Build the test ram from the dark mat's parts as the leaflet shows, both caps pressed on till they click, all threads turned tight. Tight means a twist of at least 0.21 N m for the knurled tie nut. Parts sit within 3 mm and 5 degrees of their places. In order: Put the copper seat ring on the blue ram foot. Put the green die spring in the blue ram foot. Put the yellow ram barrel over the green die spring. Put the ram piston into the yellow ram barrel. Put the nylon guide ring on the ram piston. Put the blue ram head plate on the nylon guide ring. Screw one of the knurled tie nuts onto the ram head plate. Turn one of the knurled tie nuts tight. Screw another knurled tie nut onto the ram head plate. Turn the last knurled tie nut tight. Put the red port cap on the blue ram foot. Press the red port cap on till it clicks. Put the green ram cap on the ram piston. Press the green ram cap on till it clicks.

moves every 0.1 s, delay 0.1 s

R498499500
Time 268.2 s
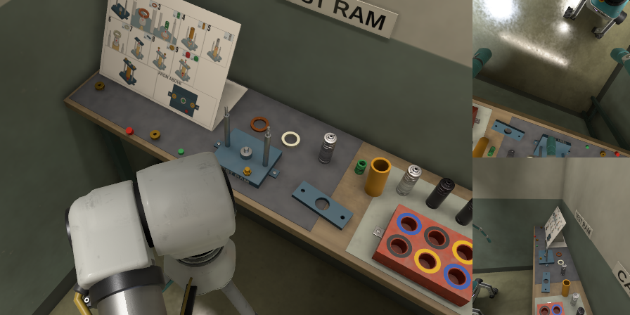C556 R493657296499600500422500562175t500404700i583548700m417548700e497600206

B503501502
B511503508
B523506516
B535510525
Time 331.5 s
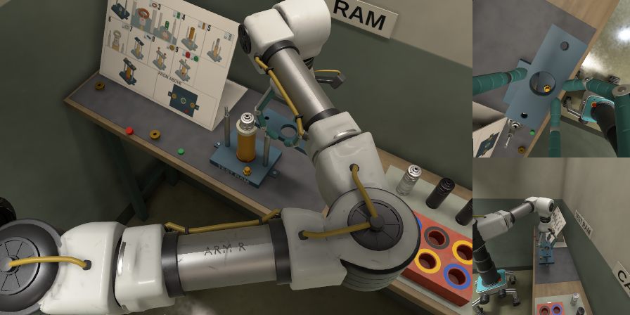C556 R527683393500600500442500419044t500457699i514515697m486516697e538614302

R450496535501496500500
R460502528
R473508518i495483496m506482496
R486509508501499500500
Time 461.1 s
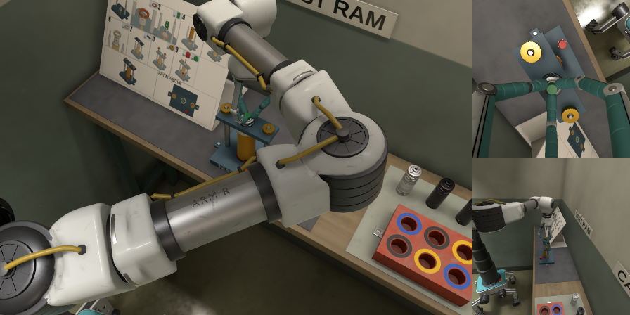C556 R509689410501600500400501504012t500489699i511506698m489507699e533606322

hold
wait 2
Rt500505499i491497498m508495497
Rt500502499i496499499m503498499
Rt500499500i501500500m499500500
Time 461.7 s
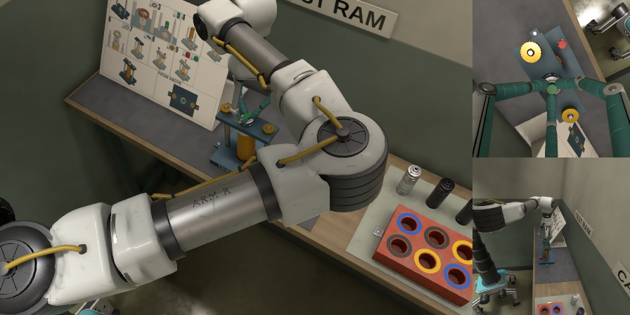C556 R509689410500600500400500504012t500489699i511507699m489507699e533606322

Rt500499500i501500500m499501500
Rt500498500i502501500m499501500
Rt500498500i502501500m498501500
Rt500498500m498501500
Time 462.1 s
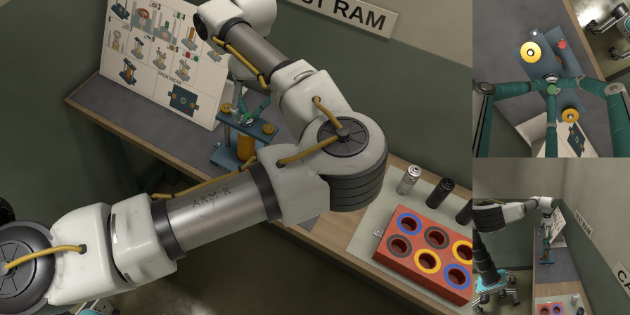C556 R509689410500600500400500504016t500487699i513507699m487508699e533606322

Ri502501500
R499498499m498501500
R498493499500499500500
R497487499
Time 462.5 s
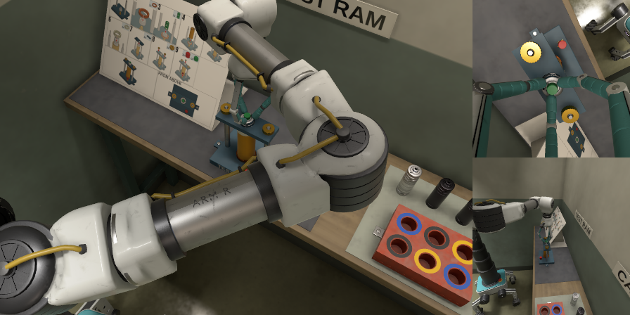C556 R509689410500600500400500504019t500485699i514508698m486509698e533606322

R497485499500498500500t500498500
R498489499500499500500t500500501i501500501m499500501
R498494500500500500500t500503501i498499501m502498501
R499498500500502500500
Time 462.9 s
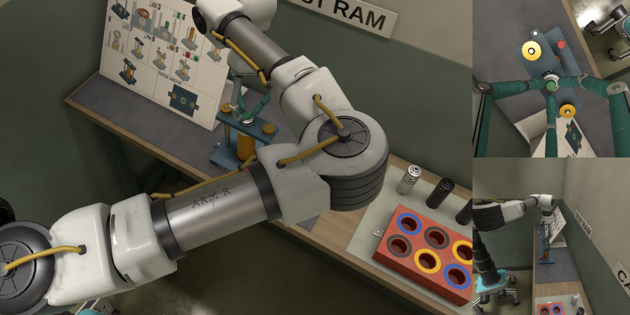C556 R508686410500600500400500502021t500485699i515509699m484509699e533606322

Rt500506500i496498500m504498500
R498501499t500506500i496498500m504498500
R498503499t500506500i496498500m504498500
R498506499t500506500i496498500m504498500
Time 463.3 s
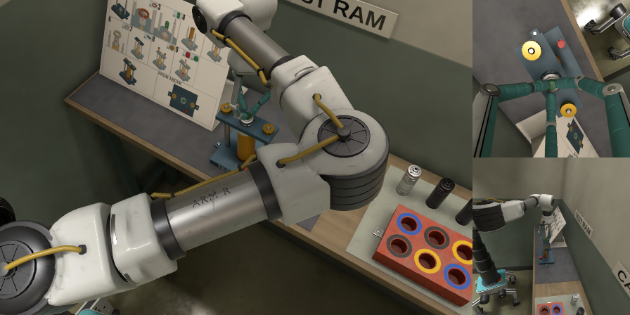C556 R508686410500600500400500504009t500492700i511506699m489506699e533605322

R499508499i496498500m504498500
R499509499t500503500i496497500m504498500
R498511499i496497500m500499500
R498514499i499499500m500499500
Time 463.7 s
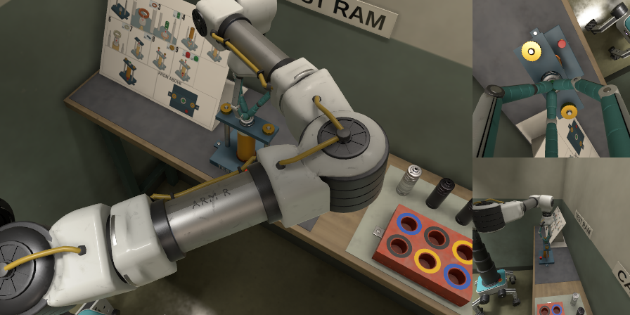C556 R509687410500600500400500504003t500496700i508505700m492505700e533606322

R498515499t500505498i493496497m507495497
Rt500510496i487492494m513492494
R498511499t500514494i482488491m519489491
R498505499t500513495
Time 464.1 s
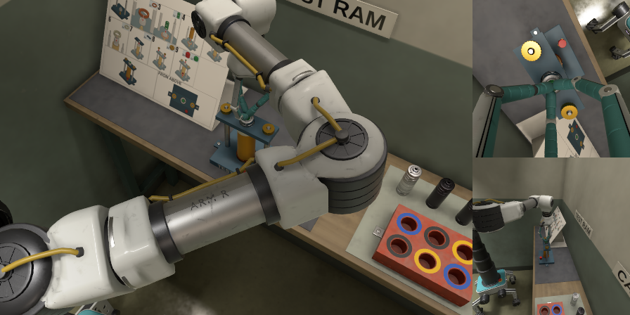C556 R508687410501600501400501504001t500498698i508504699m492504699e533607322

R499500498m518491493
R500495498i481491493
R500494498
hold
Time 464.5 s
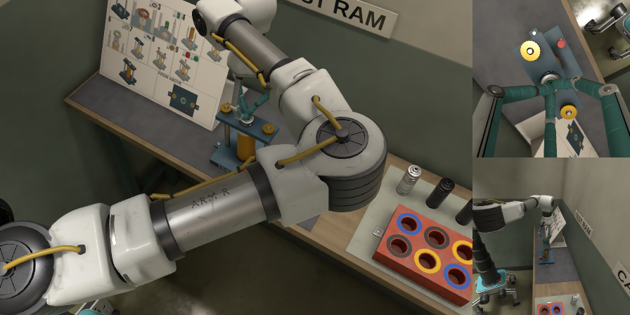C556 R508687410500600500400500504000t500500697i508503699m492503699e533607322

R498495499
Rt500510497i484490493m516491493
Rt500510496i483490492
hold
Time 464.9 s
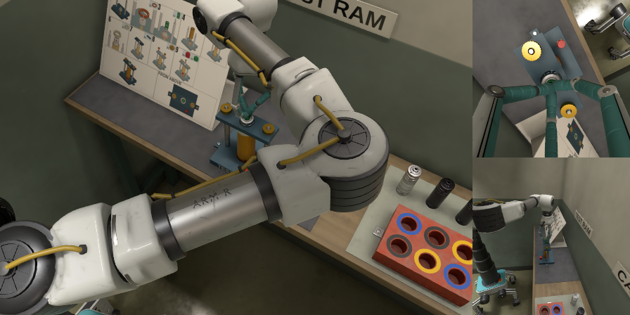C556 R509686410500600500400500504000t500500698i506504699m494504699e533606322

hold
R499498499500499500500t500507496i486492493m513492493
R499498499500498500500t500496499i496498497m504498497
Rt500484501i507504500m493505500
R498499499t500481502i512507501m489508501
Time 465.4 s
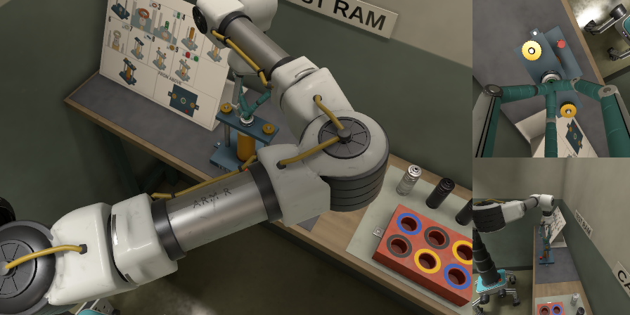C556 R509686410500600500400500502000t500497697i506504698m493503698e533606322

R498502499i511507502m490507502
R498505499t500495501i506503501
R498507499m499500500
R499506499i498498500m502498500
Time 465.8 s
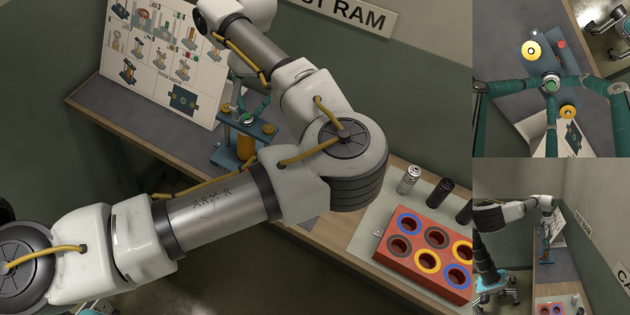C556 R508687410500600500400500502027t500480699i517510700m483511700e533606322

R499504499500501500500t500504500i496497500m504497500
R499502499500502500500i495497500m504497500
Rt500504500i495497500m504497500
Rt500504501m503498500
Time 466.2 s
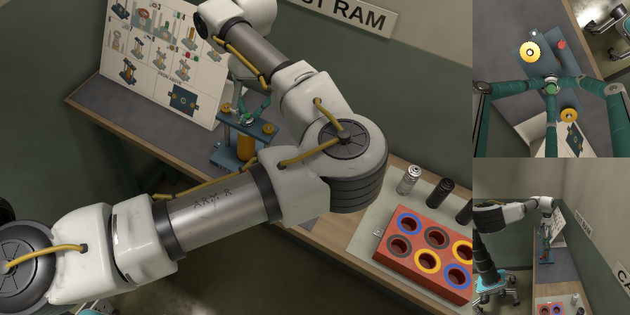C556 R509689410500600499400500503018t500484699i513507700m487508700e534607322

R498499499t500501500i498499499m502499499
Rt500503498i493496497m507496497
Rt500502500i499500500m502499500
Rt500504500i496498499m504498499
Rt500508498i490495497m509495497
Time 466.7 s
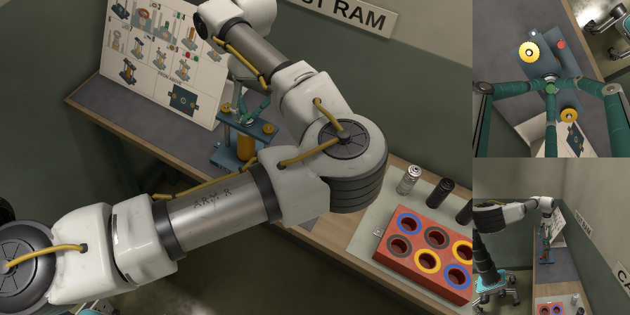C556 R508689410500600499400500504014t500486699i511506700m488507699e534607322

Rt500511496i485492494m515492494
R499497500t500509497i487493495m513493495
R498495500t500504498i492496497m508496497
R498494500i493496497
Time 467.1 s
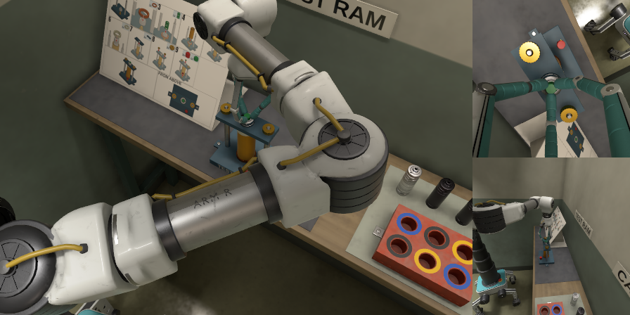C556 R509689410500600499400500504011t500488699i510505699m489506699e534607322

Rt500504499
R498495499t500506498i490495496m509495496
Rt500504499i494497498m506497498
Rt500501500i497499499m503499499
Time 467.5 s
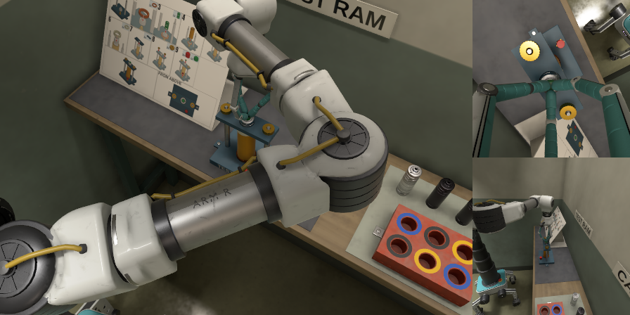C556 R508688410500600499400500504004t500492698i507503698m492504698e533607322

hold
R499499499
Rt500499500i498499499m502499499
R499499499500499500500t500497500i501501500m499500500
R499499499500498500500t500492501i506504501m494504501
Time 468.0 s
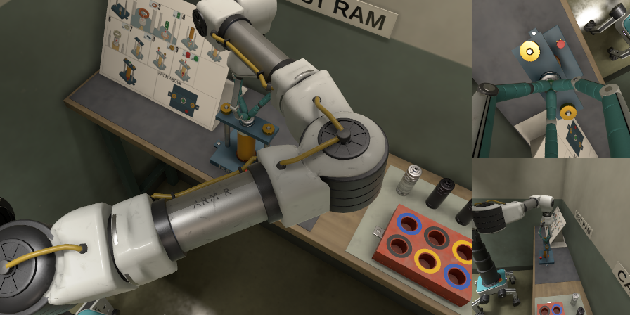C556 R508687410500600499400500504004t500492698i507504698m492504698e533607322

R499499499500497500500t500489502i510506502m490506502
R498498499i510506502m490505502
R496492496500500499500i506503501m495503501
R493484491501503499500t500498500m498501500
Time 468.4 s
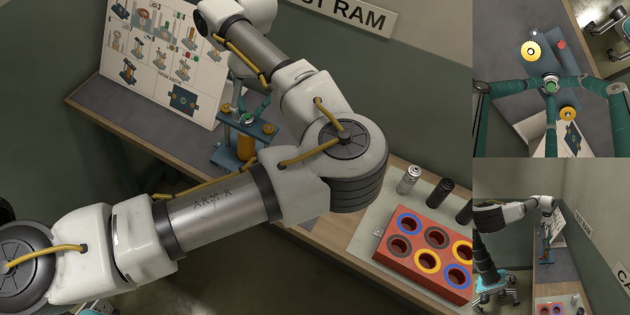C556 R508688410500600499400500501026t500481700i517510700m483510700e534607322

R487475480t500493500i506503500m495503500
R480470470500502500500t500489500i510506500m491505500
R474467462e505492473
R472467459t500495500m495503500e505492471
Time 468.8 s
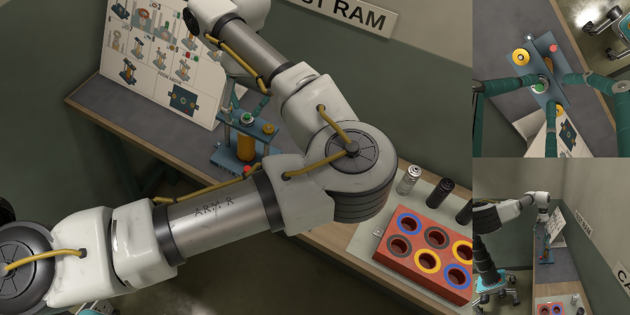C556 R504680403500600500400500504043t500471700i525514700m476514700e535606318

R473470460e504494473
R476474464e503496477
R481479472
R486484480
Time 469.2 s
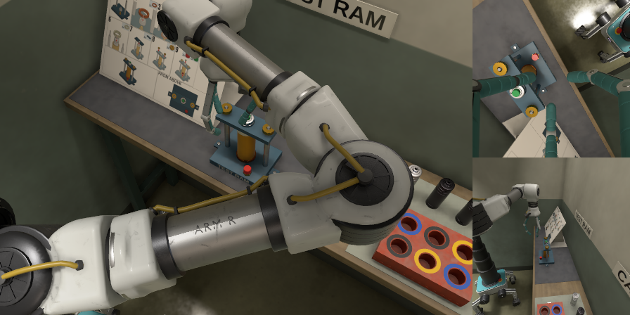C556 R496671391500600500400500504050t500469700i528516700m473516700e536603309

R491490488
hold
hold
hold
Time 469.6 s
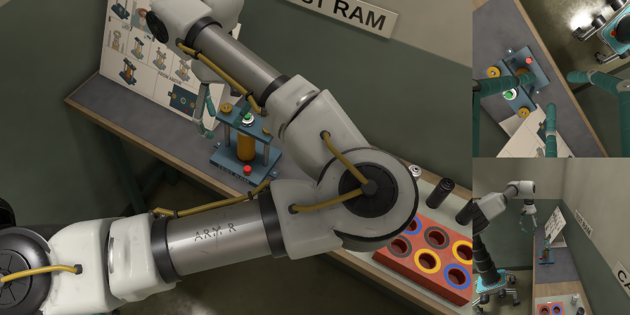C556 R494668387500600500400500504050t500469700i528516700m473516700e536602306

hold
hold
hold
hold
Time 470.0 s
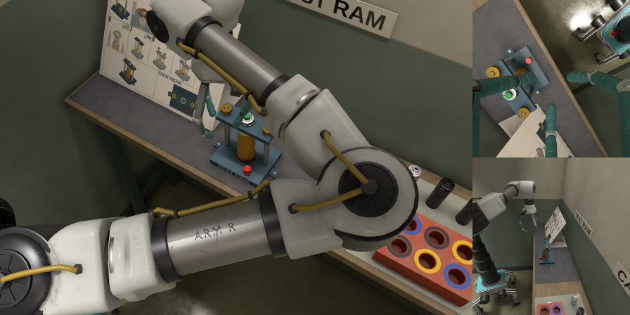C556 R494668387500600499400500504050t500469700i528516700m473516700e536602306

hold
hold
hold
hold
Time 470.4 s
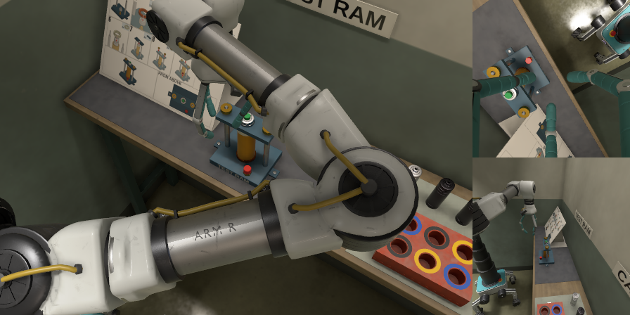C556 R494668387500600499400500504050t500469700i528516700m473516700e536602307

done
